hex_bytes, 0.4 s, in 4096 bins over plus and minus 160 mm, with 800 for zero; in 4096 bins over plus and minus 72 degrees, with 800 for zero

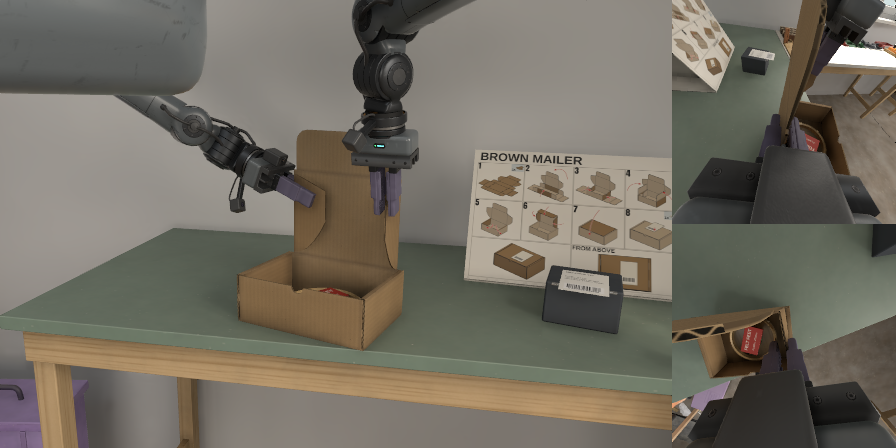R 85 170 864, 8 98 19, 92 0 -39, 13. L -43 182 989, 83 38 -41, -45 0 -89, 13. Base. Camera 376, 0 23 97, 100 -2 0

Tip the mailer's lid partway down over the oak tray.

7FC7F48028008007FCAEF8027F98017FB8007FFEFB800800800
